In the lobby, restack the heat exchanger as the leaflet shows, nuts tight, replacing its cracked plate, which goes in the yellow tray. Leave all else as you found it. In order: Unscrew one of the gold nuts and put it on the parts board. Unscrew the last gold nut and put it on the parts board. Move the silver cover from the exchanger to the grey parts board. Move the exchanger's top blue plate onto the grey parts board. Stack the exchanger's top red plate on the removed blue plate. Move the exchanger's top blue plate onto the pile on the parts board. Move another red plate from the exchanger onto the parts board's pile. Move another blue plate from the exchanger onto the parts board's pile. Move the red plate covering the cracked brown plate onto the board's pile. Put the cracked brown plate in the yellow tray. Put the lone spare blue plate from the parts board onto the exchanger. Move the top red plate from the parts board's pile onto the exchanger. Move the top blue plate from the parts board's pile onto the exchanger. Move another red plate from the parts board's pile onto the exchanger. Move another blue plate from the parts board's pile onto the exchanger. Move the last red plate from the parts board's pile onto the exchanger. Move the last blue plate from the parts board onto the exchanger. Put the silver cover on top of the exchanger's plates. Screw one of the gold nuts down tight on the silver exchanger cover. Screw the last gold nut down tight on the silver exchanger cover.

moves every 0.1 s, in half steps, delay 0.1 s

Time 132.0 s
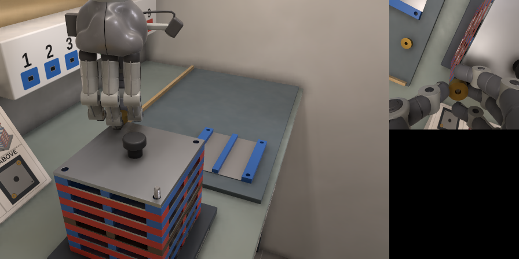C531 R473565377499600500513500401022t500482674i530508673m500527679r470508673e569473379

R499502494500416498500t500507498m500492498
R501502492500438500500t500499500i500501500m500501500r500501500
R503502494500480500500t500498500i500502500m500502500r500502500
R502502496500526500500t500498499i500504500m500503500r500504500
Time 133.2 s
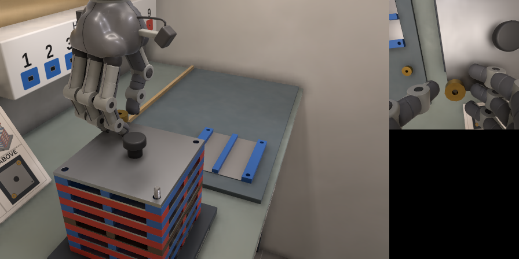C531 R474566376500600500442500419044t500467676i530529678m500534678r470529678e569471376

R502498498500596500500i500501500m500499500e499492486
R502498498500598500500m500497500
R500500498500598500500
R498500498500600500500
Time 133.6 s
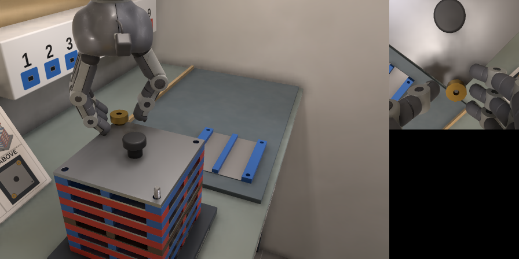C531 R474566376500600500400500490041t500467676i530530678m500531678r470530678e568468370

R500498498500602500500
R500498498500602500500
R500500498502602500500e498494482
R498500498502602500500
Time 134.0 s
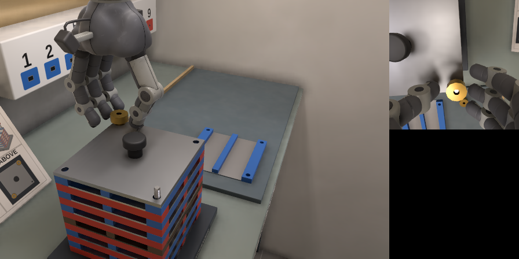C531 R474565375501600500423500564040t500467676i530530678m500530678r470530678e567467366

R498500500500602502500
R498498500500602502500
R498500498500602500500
R498500500500602500500
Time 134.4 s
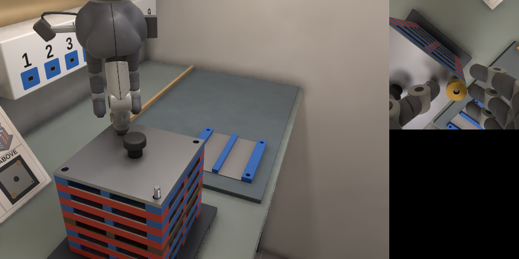C531 R473565375500600500492500600040t500467676i530530678m500530678r470530678e566466360

R498500502500602500500
R498498502500602500500e493498483
R498500502500602500500
R498500502502602500500
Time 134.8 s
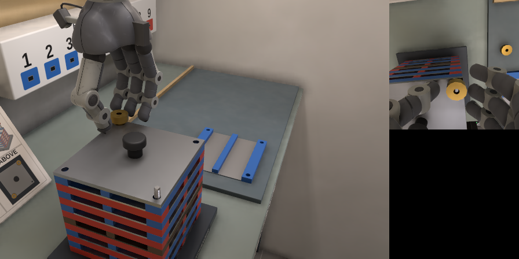C531 R473565375500600499557501582040t500467676i530530678m500530678r470530678e565465357

R500500502502602500500
R500500500500602500500
R500500502500594500500t500506500i500494500m500494500r500494500e495500488
R500500502500576500500t500511500i500489500m500489500r500489500
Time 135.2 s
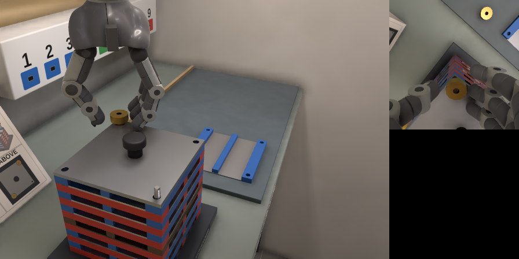C531 R472565375500600500598500517039t500468676i530530678m500530678r470530678e563465352

R502500502500552500500t500502500i500500501m500501500r500499500
R500500500500524500500t500506498i500498499m500498499r500498499
Rt500512495i500496498m500495498r500496498
Rt500525490i500485495m500485496r500486496
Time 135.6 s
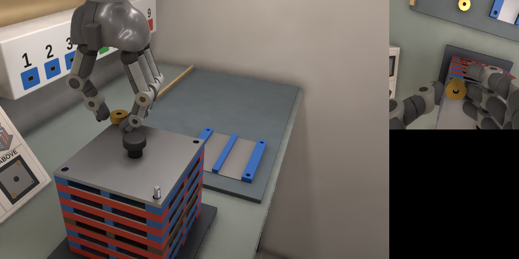C531 R472565376500600500599500485029t500475675i530525678m500527677r470524678e563465351

hold
R502500500500490500500t500516494i500493498r500493498
R504500498500470500500t500513496r500498500
R504500498500444500500t500511497i500501502m500486497r500501501
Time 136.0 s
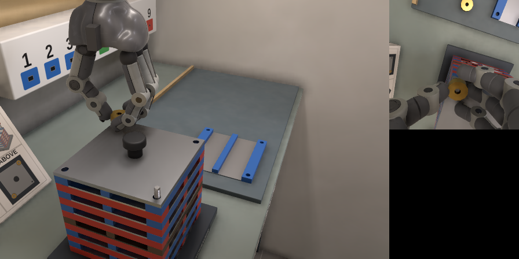C531 R472565376500600500600500495022t500481674i530512674m500526678r470512674e563465351

R504500498500418500500t500510496i500502501
R504500498500402500500t500510496i500502501m500487497r500501501
R504500500500398500500t500511496i500499500m500485496r500499500
R504500500500396500500i500499500r500499500
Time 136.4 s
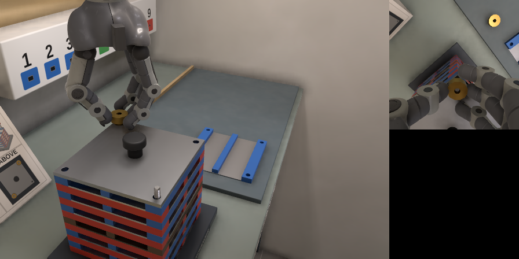C531 R472565375500600500586500552023t500481674i530514675m500526678r470513675e564465353

R504502500500396500500m500486496
R504502502500396500500e510504529
R502500502500396500500
R502500502498398500500t500510496
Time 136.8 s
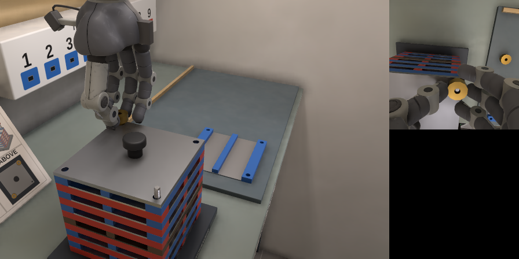C531 R473565375500600500512500599022t500481674i530513675m500526678r470512675e566465360

R502502502498398500500
R502502502500396500500
R500500502500396500500
R500500502498398500500
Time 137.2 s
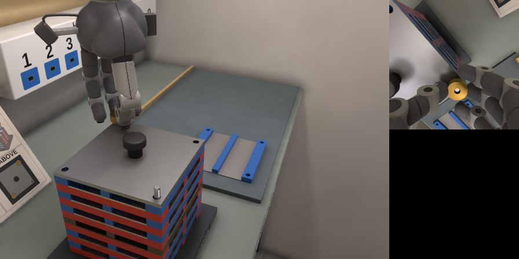C531 R474565375500600500438500578022t500481674i530513675m500526678r470512675e567466364

R498502502498398500500e506510529
R498502502500396500500
R498500502500396500500
R498502502500398500500
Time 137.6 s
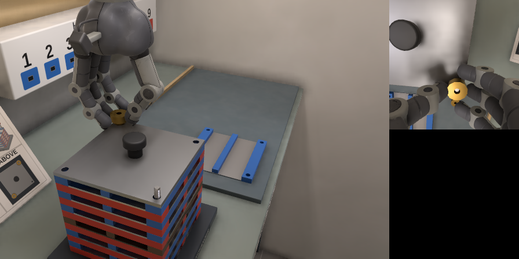C531 R474565376500600500402500520022t500480674i530513675m500526678r470512675e568467368

R496502500498400500500
R496500500498400498500
R496502498500402498500e500514526
R496502498500402500500
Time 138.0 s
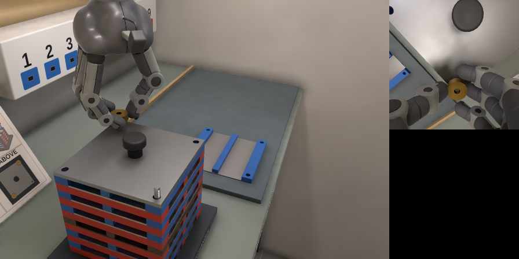C531 R474565377500600500416500446022t500480674i530513675m500526678r470512675e569469372

R498502498500402500500
R498502498500402500500
R498502496500402500500
R498502496500402498500
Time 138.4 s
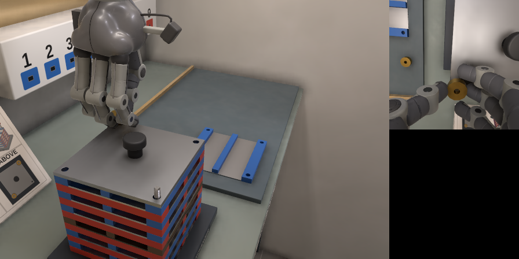C531 R473565377499600500484500401022t500480674i530513675m500526678r470512675e570472378

R498502496500402498500
R498502496498402498500t500509497m500488497e500518522
R500502496498416500500t500504499m500495499
R500502496500438500500t500499500m500501500
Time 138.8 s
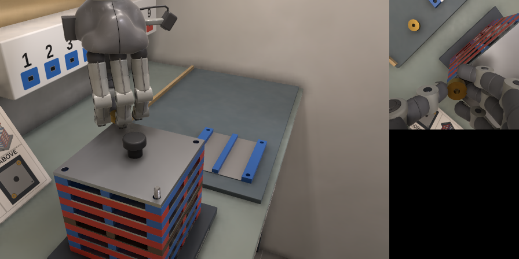C531 R473565377500600500547500412023t500480675i530513675m500526678r470512675e569474381

R502502496500482500500t500498500i500502500m500502500r500502500
R502502498500528500500t500497500i500504500m500503500r500504500
R502502498500566500500t500497500i500505500m500504500r500505500
R502500498500588500500t500492500i500512502m500506500r500512502
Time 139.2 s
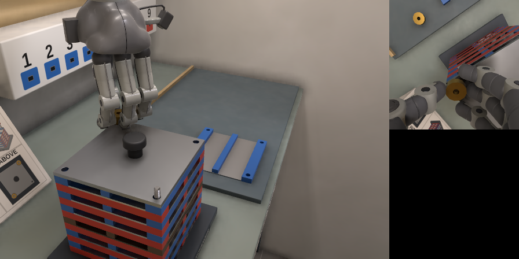C531 R473565376500600500548500412028t500477675i530515675m500528678r470515675e569475382

R504498500500596500500t500490500i500512502m500503499r500513502e499490486
R504498500500598500500t500490500i500511502m500500499r500511502
R502500500500598500500t500496501m500498500r500507501
R502500500500598500500
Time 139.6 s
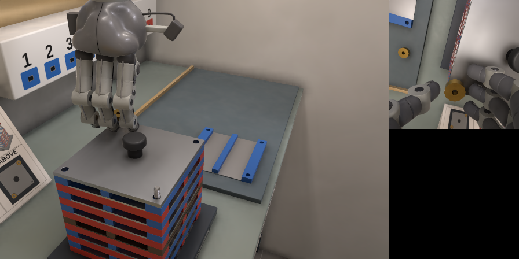C531 R473565376500600500476500403041t500467675i530527677m500531678r470527677e569472378

R502498500500596500500t500501501i500502501e497492486
R502498500500596500500
R500500498500598500500t500501500
R500500496500598500500
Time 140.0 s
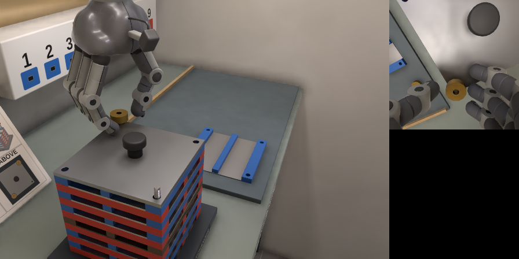C531 R474565376500600500411500454040t500467676i530530678m500530678r470529678e569469373

R500500498500598500500
R500498500500600500500
R500498498500602500500e497492484
R500500496500602500500
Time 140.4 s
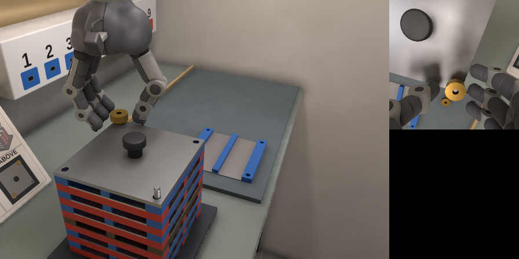C531 R474565376500600500402500519039t500467676i530530678m500530678r470530678e568468369

R500500498500602500500
R498500498500604500500
R498500500502604500500
R498500500502602500500
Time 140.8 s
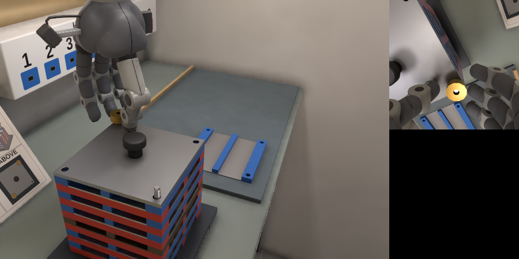C531 R473565375500600500446501584039t500467676i530530678m500530678r470530678e567466364

R498500500500602500500e497496484
R498498500500602502500
R498500500500602500500
R500500500500602500500
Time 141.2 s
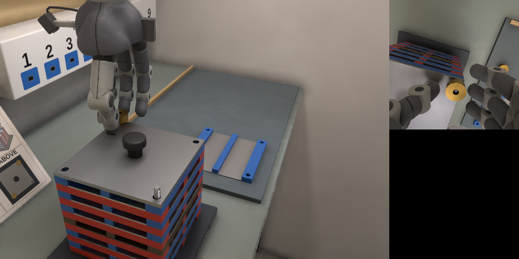C531 R473565375500600500522500598039t500467676i530530678m500530678r470530678e566465360

R498500500502602500500
R500498502502602500500e495500484
R498500502500602500500
R500500504500602500500
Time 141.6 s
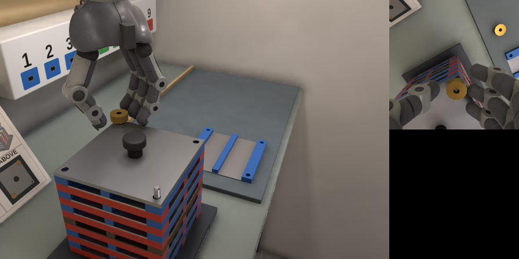C531 R473565375500600500585500553039t500467676i530530678m500530678r470530678e564465355

R500500502500594500500t500507500i500493500m500493500r500494501
R500500500500574500500t500502500i500499500m500499500r500501501
R500500500500550500500t500506498i500497499m500497499r500498499
R500500502502524500500t500505500i500495500m500495500r500495500
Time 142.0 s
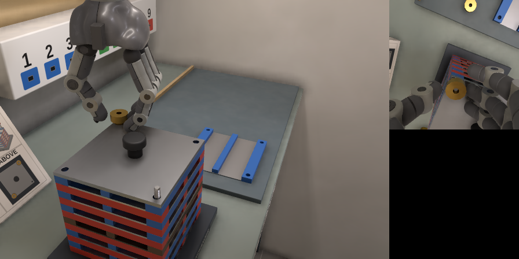C531 R472565376500600500599500488033t500471676i530527678m500527678r470528678e563465351

Ri500495500m500495500r500495500
R500500500500500500500i500496500m500501500
R500500500t500504500i500495500r500495500
Rt500503499i500498499m500496499r500498499
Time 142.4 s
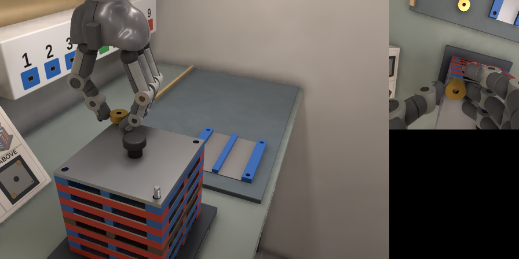C531 R473565376500600500599500485028t500476676i530522678m500527678r470523678e563465350

Rt500509497i500495499m500492499r500495499
Rt500514495i500494498m500488498r500493498
R500500500500488500500
R500500498500468500500i500495498m500489497
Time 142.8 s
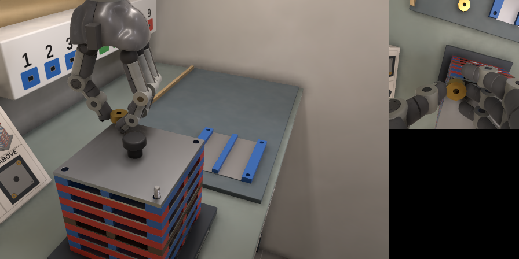C531 R472565376500600500599500489023t500479675i530516676m500525679r470516677e563465350

R502500498500442500500t500512496i500497499m500488497r500497499
R502500498500416500500m500487497
R502500498500402500500
R502500498500398500500i500499500e510500527
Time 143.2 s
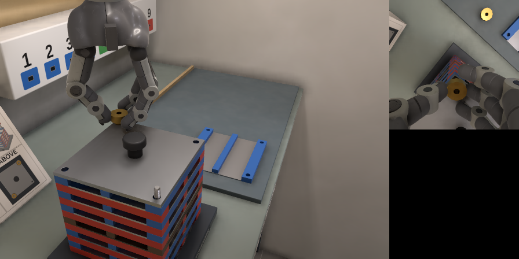C531 R472565375500600500593500536023t500480675i530513675m500526679r470514676e563465352

R504500498498398500500
R504500500498396500500
R504500500500396500500t500510496
R502500500500398500500t500509497i500501501m500488497r500501501
